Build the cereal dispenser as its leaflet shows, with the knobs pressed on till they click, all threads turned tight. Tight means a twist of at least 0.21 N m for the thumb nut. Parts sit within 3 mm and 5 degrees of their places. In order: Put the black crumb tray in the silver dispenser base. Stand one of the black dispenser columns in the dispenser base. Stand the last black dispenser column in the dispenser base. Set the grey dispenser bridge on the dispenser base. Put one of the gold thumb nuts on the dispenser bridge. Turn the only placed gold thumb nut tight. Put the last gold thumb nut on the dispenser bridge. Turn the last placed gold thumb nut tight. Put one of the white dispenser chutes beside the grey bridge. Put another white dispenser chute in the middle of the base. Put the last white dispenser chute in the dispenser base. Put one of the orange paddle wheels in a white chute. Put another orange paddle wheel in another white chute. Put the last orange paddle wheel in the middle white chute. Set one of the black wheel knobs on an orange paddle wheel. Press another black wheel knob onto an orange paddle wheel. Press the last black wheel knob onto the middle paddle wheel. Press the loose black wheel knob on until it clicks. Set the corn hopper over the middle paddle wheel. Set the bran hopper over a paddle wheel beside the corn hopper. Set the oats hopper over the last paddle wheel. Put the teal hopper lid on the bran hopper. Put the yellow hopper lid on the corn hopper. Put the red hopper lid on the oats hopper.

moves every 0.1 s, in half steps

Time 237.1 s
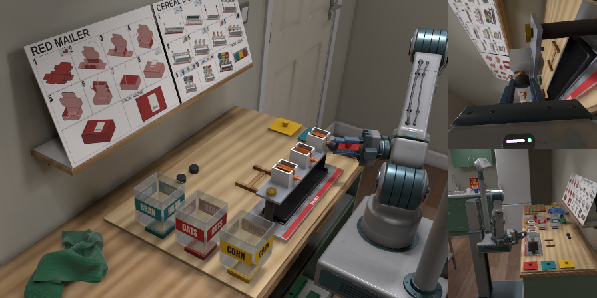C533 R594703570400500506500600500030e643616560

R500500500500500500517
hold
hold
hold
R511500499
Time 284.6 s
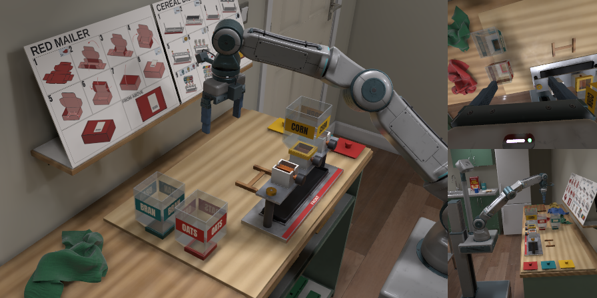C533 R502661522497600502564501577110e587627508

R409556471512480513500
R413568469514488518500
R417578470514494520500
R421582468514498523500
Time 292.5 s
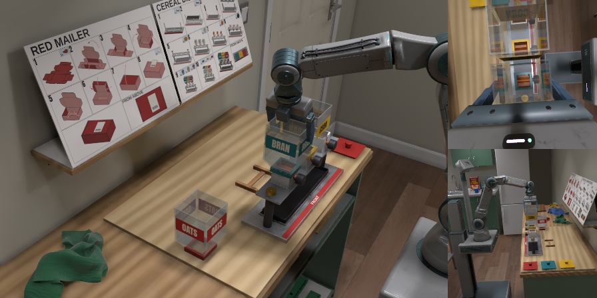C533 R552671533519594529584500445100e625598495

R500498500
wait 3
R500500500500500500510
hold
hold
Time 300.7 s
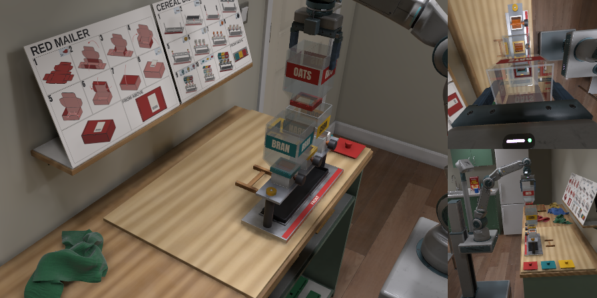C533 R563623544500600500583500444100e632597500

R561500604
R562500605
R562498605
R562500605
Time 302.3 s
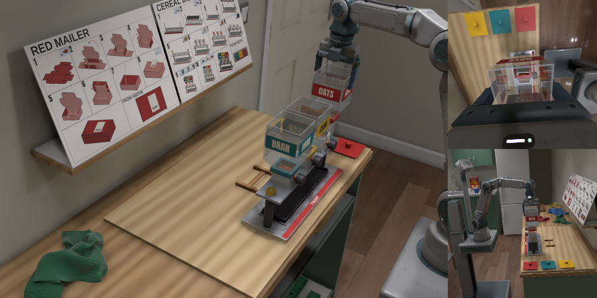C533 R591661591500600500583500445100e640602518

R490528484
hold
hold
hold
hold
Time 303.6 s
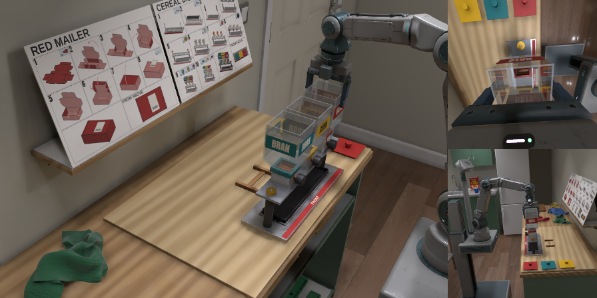C533 R584669580500600500583500445100e639599512

hold
hold
R498502499
R498506499
R498510499
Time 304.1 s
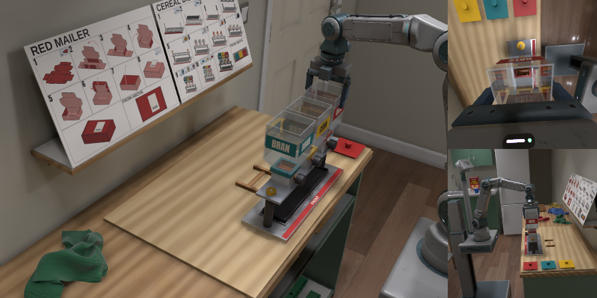C533 R583670580500600500583500445100e639600512

R500510500
hold
R500502500
hold
hold
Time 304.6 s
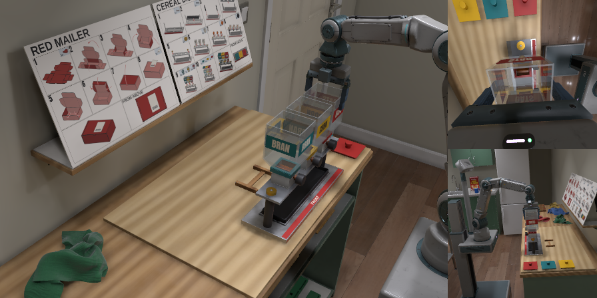C533 R583671580500600500583500445100e639600512

R500502500500502500510
hold
R500502500500500500500
hold
R500486500
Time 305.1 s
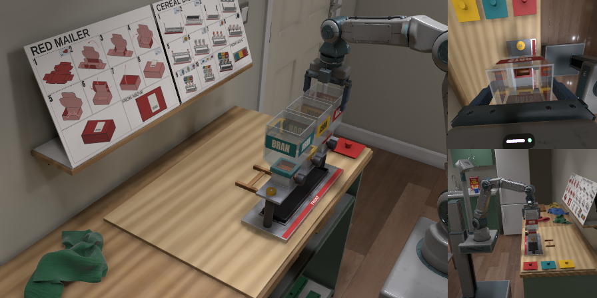C533 R583672580500600500583500444110e639600512

R500462500
R500442500
R501434498
R505442515
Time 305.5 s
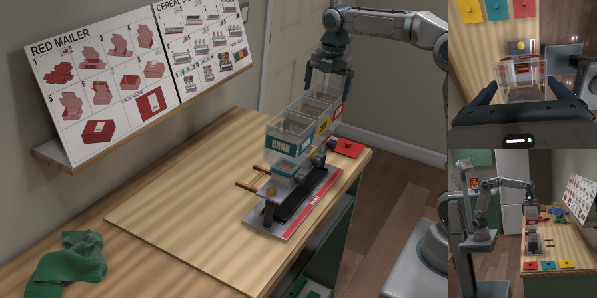C533 R583662580500600500583500444110e639599511

R514458544
R523478576499502502500e497528558
R528492596499506502500
R529498597498516506460
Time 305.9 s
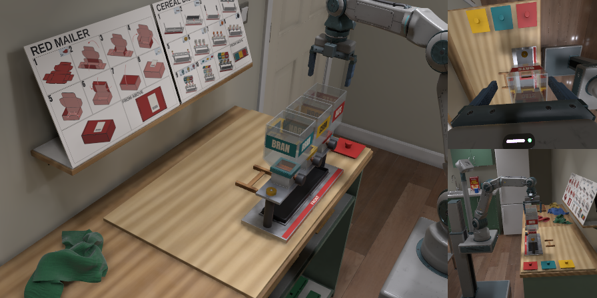C533 R587656592499600499582500443110e638604520

R524500591497528513460
R521500582494542519460
R518500577492552522471
R516502573487556521500
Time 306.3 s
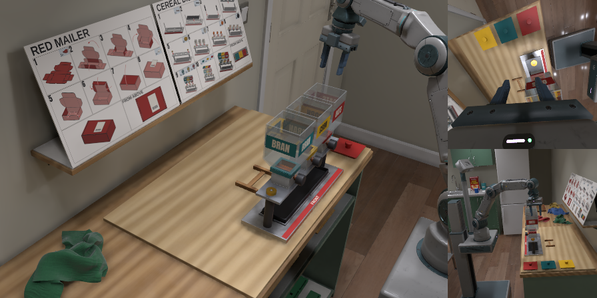C533 R592656609488599497564506424048e638612533

R514506568486554522500
R516516564486548519500
R515530561486542517500
R512546556488534514500
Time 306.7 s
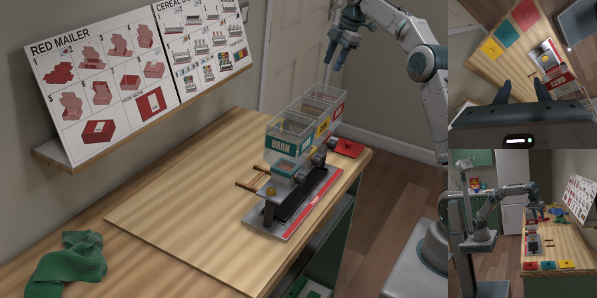C533 R595659623473596494534504406048e639623545

R511560552491526511500
R511572545493518508500
R511588542496510505500
R511602539
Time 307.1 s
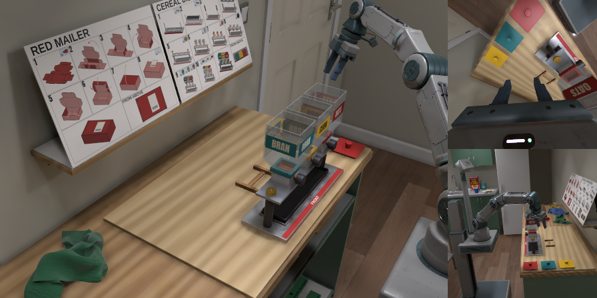C533 R597673632467594493520500402048e641631552

R511606536
R509608535
R511610536
R511610536e508558533
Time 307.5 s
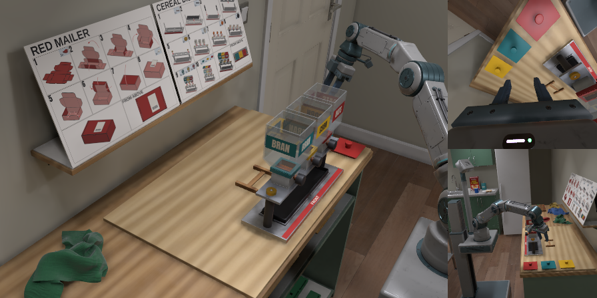C533 R599695639467594493520500402048e641640558

R511608536
R509604532
R503598527
R495584517
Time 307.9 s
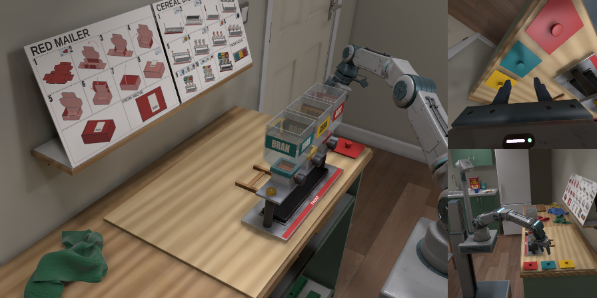C533 R601716646467594493520500402048e642653565

R488570508
R487548502500502500500
R493522499
hold
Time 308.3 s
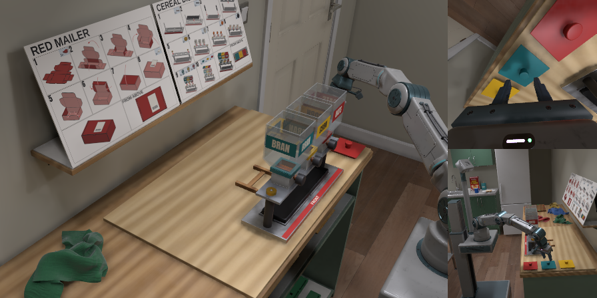C533 R599727647467594493520499402048e641659566

hold
hold
R498518496
R497534492
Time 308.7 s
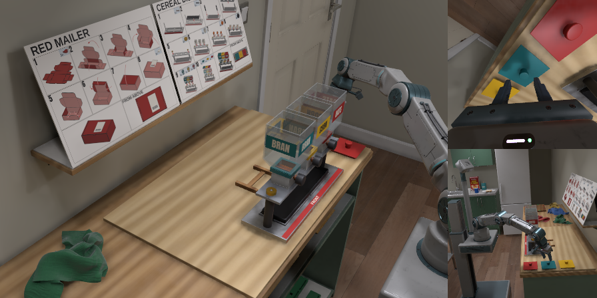C533 R599728646467594493519500402048e641659566

R492544491
R488540495
R487534497
R491526498
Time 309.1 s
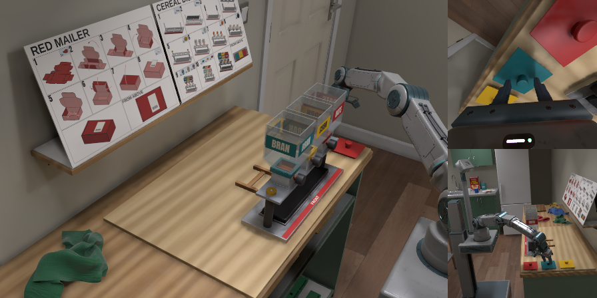C533 R597736645467594493519499402048e640661567

R496512499
hold
hold
R500500500500500500467
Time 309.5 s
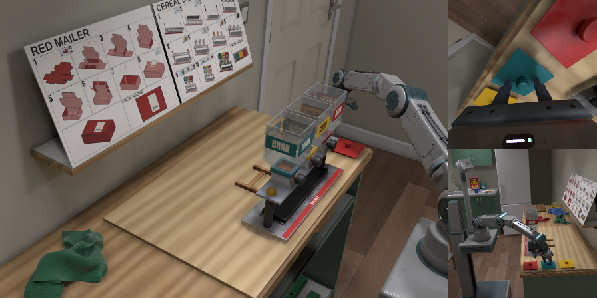C533 R597738645467594493519500402048e640661567

hold
hold
hold
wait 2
R500476497
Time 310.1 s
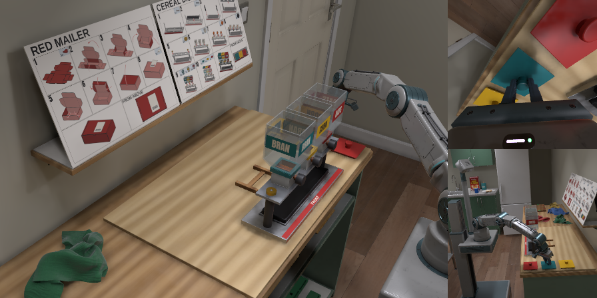C533 R597738645467594493519500402025e640661567

R497450495
R495420485
R491408474
R489394467
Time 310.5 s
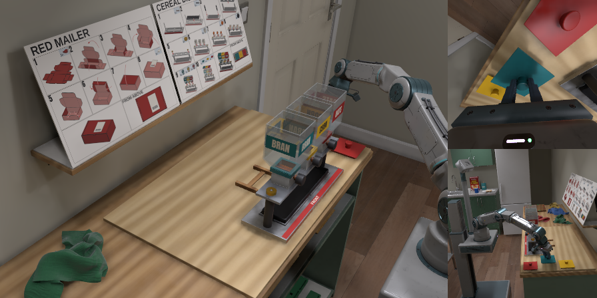C533 R596724642467594493519500402025e640651563

R486390464
R486388464e508430464
R486388464e508438464
R488388463
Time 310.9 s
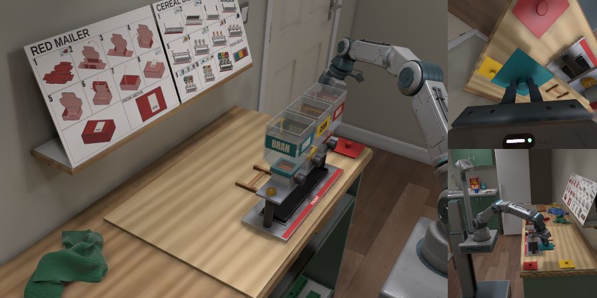C533 R593702635467594493519500402025e641637556

R488388463
R486388461500498500500
R488388463
R488390463
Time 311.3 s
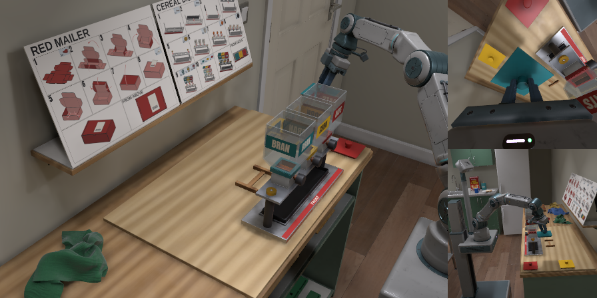C533 R591680628467594493520500402025e640627549

R486390464
R486392461
R486396458
R484406451
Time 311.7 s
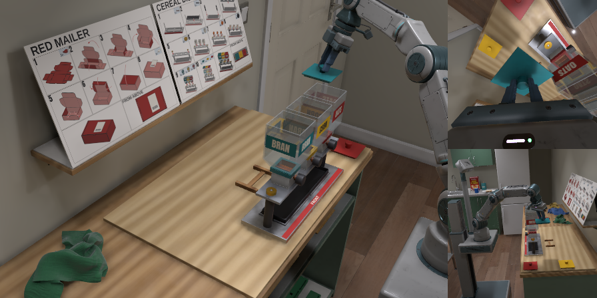C533 R588658620467594493520500402025e638621544

R481420443
R474438429
R472452420
R468468409
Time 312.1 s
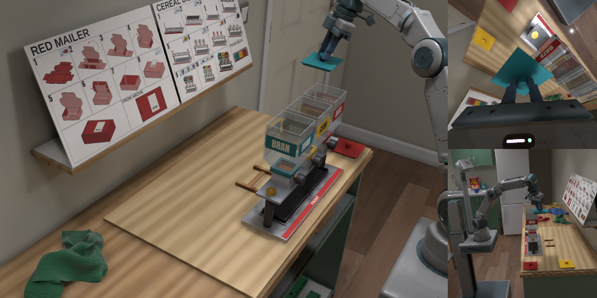C533 R583645607467594493520500402025e638612533

R462482400
R460494393e517446414
R460500391
R463506390
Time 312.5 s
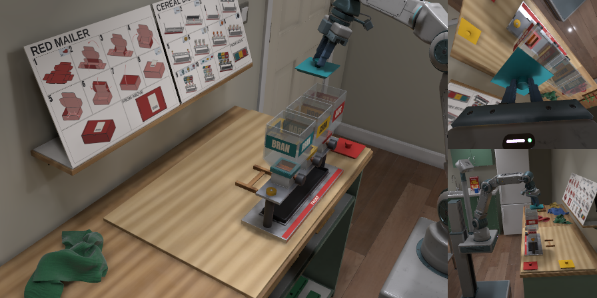C533 R575643586466594494520500402025e641601516

R460512391
R460518391
R462524392
R463528393
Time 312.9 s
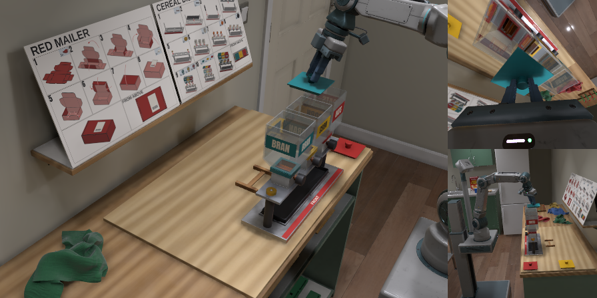C533 R567646565466594493520500402025e643595500

R463528396
R466524412
R470516431
R482508463
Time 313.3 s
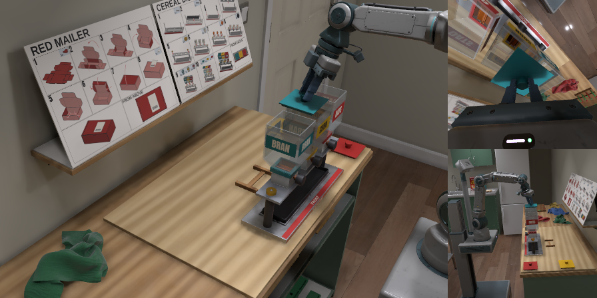C533 R560651546466594493520500402025e644593490

hold
R500500500
hold
hold
